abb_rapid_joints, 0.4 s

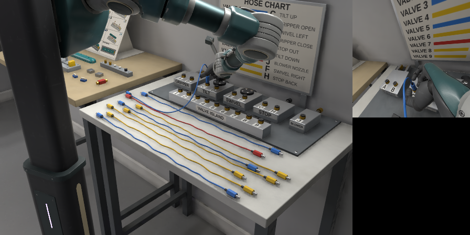R joints 51 58 -87 91 -16 -7 151, 589 -160 89, 21 75 -62, 96 -27 0, 13, tips 20 28 106, 17 68 107, 6 44 67, -9 41 58, -22 40 53. Torso joints 838. Base. Camera -656 -642 600, 79 39 -46, 43 -90 -2
MoveAbsJ [50.8,57.6,-86.9,90.7,-16.0,-7.4,150.9], vmax, fine, tool0;
g_MoveTo 12.9;
Set_thumb [19.9,28.1,105.8];
Set_index [17.5,68.0,107.5];
Set_middle [6.4,44.2,66.7];
Set_ring [-8.6,41.4,58.0];
Set_little [-22.1,40.4,52.6];
Set_torso [837.9];
Set_base [0.0,0.0,0.0];

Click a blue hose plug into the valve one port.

MoveAbsJ [77.7,59.5,-110.1,90.0,-15.3,14.2,151.9], vmax, fine, tool0;
g_MoveTo 11.2;
Set_thumb [17.3,28.6,105.8];
Set_index [17.5,66.1,107.5];
Set_middle [6.4,43.7,73.7];
Set_ring [-9.8,39.9,66.3];
Set_little [-20.9,39.1,59.5];
